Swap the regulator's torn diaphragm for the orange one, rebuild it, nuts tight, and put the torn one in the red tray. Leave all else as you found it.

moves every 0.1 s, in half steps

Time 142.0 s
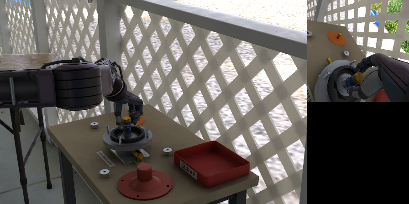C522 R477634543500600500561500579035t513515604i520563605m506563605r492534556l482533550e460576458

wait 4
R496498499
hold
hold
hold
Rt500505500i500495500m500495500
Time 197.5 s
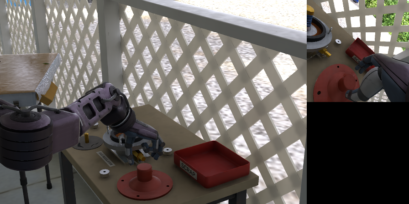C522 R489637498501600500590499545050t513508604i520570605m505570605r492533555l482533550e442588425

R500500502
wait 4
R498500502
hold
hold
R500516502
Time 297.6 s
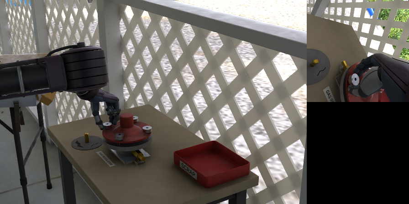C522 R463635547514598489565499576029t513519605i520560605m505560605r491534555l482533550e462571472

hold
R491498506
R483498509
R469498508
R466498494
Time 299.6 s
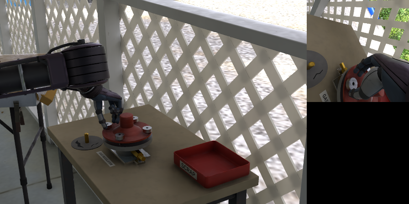C522 R463635550513598488565500576035t507512605i520560605m505560605r491534555l482533550e462570474

R467498500t506506500m500501501
R495498474t504507500
R513498471t501502500
R513500483
Rt499499500
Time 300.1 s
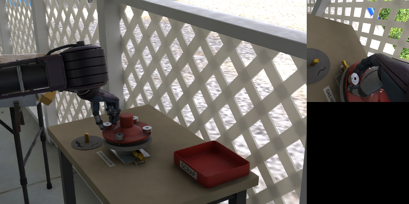C522 R463635546513598489565500576029t513519605i520560606m505561606r491534555l482533550e462571472

hold
hold
R498498500
R498486500
R498464500
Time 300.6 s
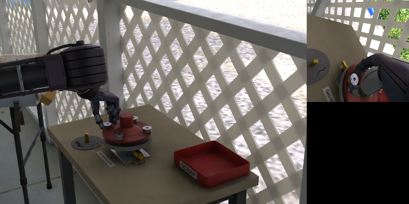C522 R463634547513598488565500576029t512518605i520560606m505561606r491534555l482533550e462570472

R498442500
R498432500
R498444500
R498468500
hold
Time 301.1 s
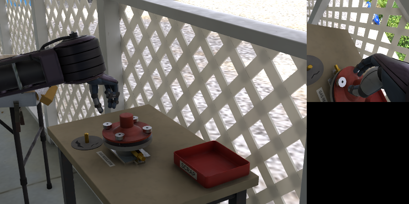C522 R463622547513598489565500576029t512518605i520560606m505561606r491534555l482533550e461566469

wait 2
Rt500499500i500502500m500499499
Rt500493501i499509501m499492495
Rt500483501i496519501m499479480
Rt500476499i494524499m499479468
Rt501478497i495520497m501486468
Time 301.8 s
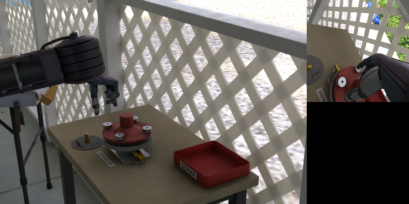C522 R463622546513598488565500576048t512500605i516582606m504539580r491534555l482533550e461566469

Rt500486497i496511497m501495479
Rm501499488
hold
hold
hold
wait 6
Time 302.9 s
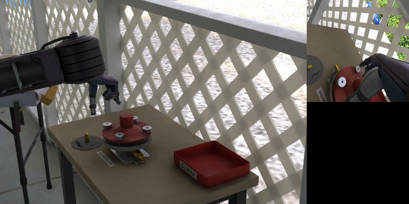C522 R463622547513598488565500576060t512490603i513589604m505537563r491534555l482533550e461566469

R496504503500486500500t500517502i499489502e500502488
R496508503502472500500
R498510500502462502500t500515501i500488501
R498510498500460502500t500510500i500490500
R498510500501460504500t500511500i500490500
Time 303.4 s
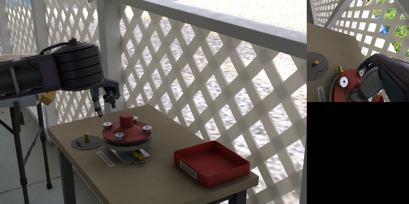C522 R463624547515599492544500590033t512509605i512573606m505537563r491534555l482533550e460568465

R496510501500460502500t500505500i500490500
R498510500502462502500t500503500i500491500e496506476
R498510500500462502500t500501500i500495500
R498510500501462504500t500502500i500496500
R498512500501462504500t500501499i500496499m500500499
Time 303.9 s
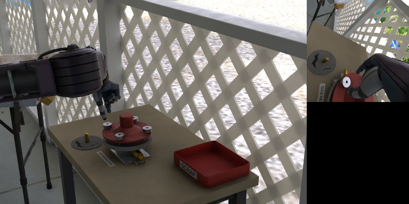C522 R463627547514599498513500599023t512514605i512563606m506537563r491534555l482533550e460569460

R498512498500462502500t501506499i501492499m500500498r500500499
R498512498500462502500t500502500i500500499m499500500r501500500
R498516500500470502500i500502500r501500500
R498524502502480502500m500500501r500500501
R498532500
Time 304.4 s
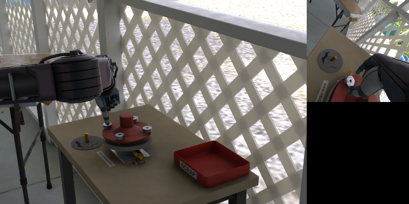C522 R463631547512599502489499599020t512517605i513562605m505537562r492534555l482533550e460572459

R498534500500496500500
R498524500
hold
hold
hold
R498498498500504498500t500506500i500496500
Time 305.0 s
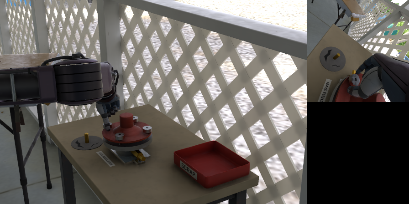C522 R463635547512599502488500599020t512517605i513562605m505537562r492534556l482533550e460574460

R498498498500508500500
Rt500506500i500496500
Rt500505500i500496500
Rt500500499i500496500
Ri500496500
Rt501517495i502485496m500500499r500500499
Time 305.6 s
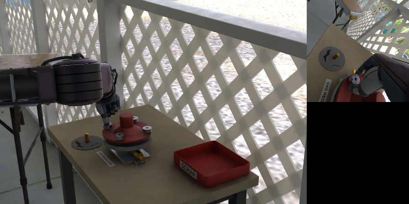C522 R463635547512599501492500600013t512521604i513557605m505537562r492534556l482533550e460574459

Rt504534486i505471486m500500497r500500497l501501498
Rt506544475i508461475
Rt506542475m500500497
Ri508461475m500500497r500500498l500500498
R496500503500508498500t505541475r500500498
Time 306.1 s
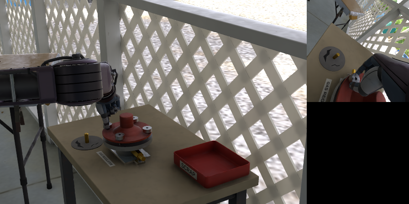C522 R463635546512599501492500600008t513526604i513555605m505537559r492534553l482534547e460574459

R494500503500522498500m500500497r500500498l500500498e500494502
R492500503500536500500
R495500505500542500500t506540476i508460474m500500498r500500498l500501498
R495500505500542500500m500500498r500500498
R495498505500542500500
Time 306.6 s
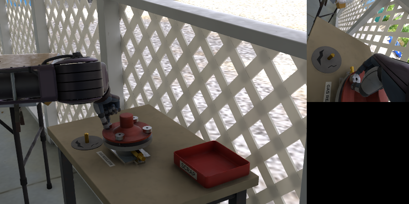C522 R463635547512599498518500598007t508526604i514555605m506537555r492534550l482534545e461574461

R497498505500540500500t512541475i508461475m500500498r500501498l500501498
R499498504500538500500
R500498502500532500500e502494520
R502498502500530498500
R504498499500526498500t517541475i507462476m500501499r500501499
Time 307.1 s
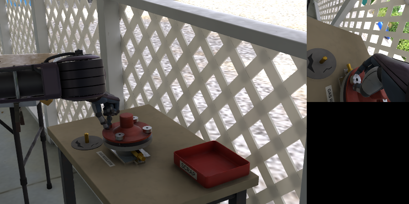C522 R462636547511599495546500589007t505526603i514554604m506537553r492535548l482535543e461573465

R504498499500522498500
R506498497500518500500
R506498497500516500500
R506498497500514500500t517541474
hold
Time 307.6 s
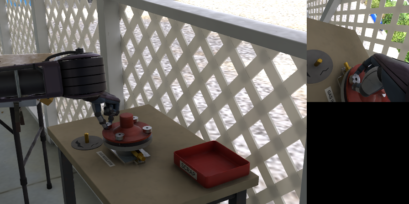C522 R463635547510599494558499581008t507526604i515554604m506538552r492536547l482535543e462573467

hold
hold
hold
Rt511534483i504469484
Rt504513497i501489497
Rt500499500i500501500
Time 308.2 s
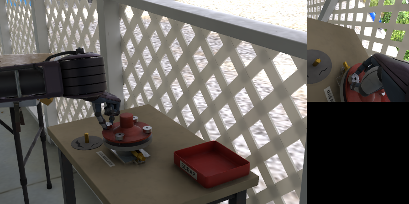C522 R463635547510599494559499581009t510524604i515555605m506538552r492536547l482535543e462573467

Rt500497500i500503500
Rt500496499i500505500
Rt501490499i499509500m500499504r500500503l500499503
Rt502492500i498509501m500498506r500499503
Rt502496500i498503500m500499507r500500504l500498505
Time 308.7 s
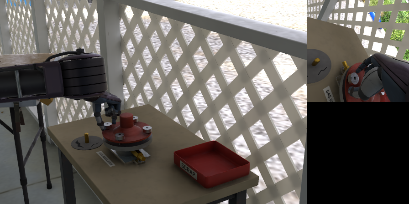C522 R464635546510599493560499580023t512515604i514565605m506536557r492535550l482534545e462573467

R498500500500498500500t501500501i498498500m500500505r500500503l500500503
R496500501500486500500m500500504r500500503
R496498501500474500500i500498500l500500501
R496498501500464500500l500500501
R496498501500462498500r500499503l501499502
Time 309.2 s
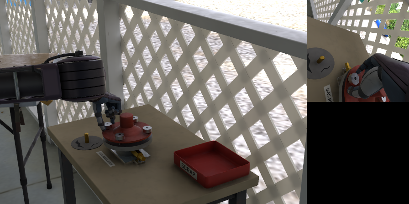C522 R463635546511599495544500590021t512516605i513562605m506536562r492535553l482534548e461574464

R494500501500462498500t501501500
R494498503500466500500m500500501
R496498503500476500500
hold
hold
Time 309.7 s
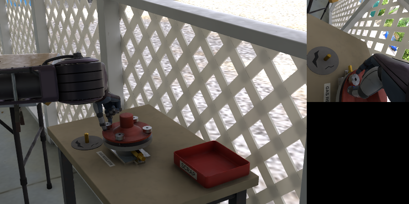C522 R463635547512599497526499597020t513516605i513562605m506536563r492534556l482533550e461574461

hold
R498500500t500505500i500496500
R498502498
Rt500505500i500496500
Rt500505500i500496500
Rt500505500i500496500
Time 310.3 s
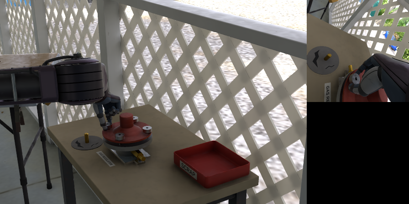C522 R463636547512599497526499597012t513522605i513558605m506536563r492534556l482533550e461574461

Ri500496500
Rt500509497i501492498m500500499r500500499
Rt502525489i504475490m500500498r500500498l500500498
Rt505538479i507463479m500500497r500500497
Rt506541475i508461475m500500497
Ri508460475m500500497r500500498l501500498
R496498503500508500500m500500497r500500498
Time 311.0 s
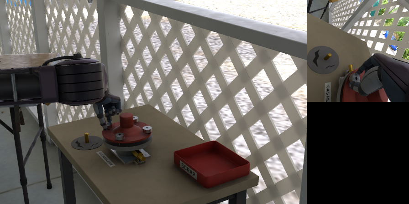C522 R463636546512599497526499596007t514526604i513556605m506536558r492534552l483533547e461574461

R494498503500522500500r500500498l500500498e501492516
R495498505500536500500t504539476m500500497r499500498l500500498
R495498507500542500500
R497498507500542500500t507539476m500500497r500500498l500501498
R497496507500542500500
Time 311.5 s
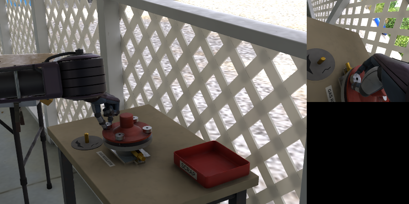C522 R462636547510599494553500585007t508526603i514556605m506536554r492534550l482534544e461573466

R499496504500540500500
R499498504500536498500t512539476m500501499r500501498l500501499
R500496502500532498500
R502496500500530500500t515539476
R504496499500526500500
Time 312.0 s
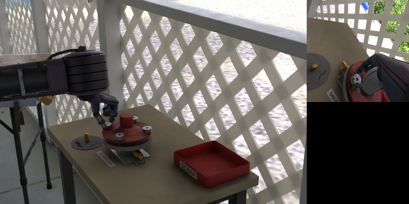C522 R462636547508599492574499567006t504527603i515555604m506537553r492535548l482535543e462574472

R504496497498522500500t517539476r499501499
R503496495498520498500e499488516
R505496493498518498500t518540475i506462476
R505496493500514498500
Re499490504
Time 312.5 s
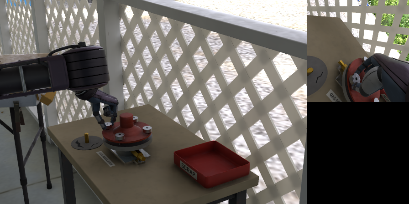C522 R463636547507599491582499557007t507526603i515555604m506537553r491535547l482535543e462572475

Rt517540474r500501500
R501498496498502500500
hold
hold
Rt512533483i504467483
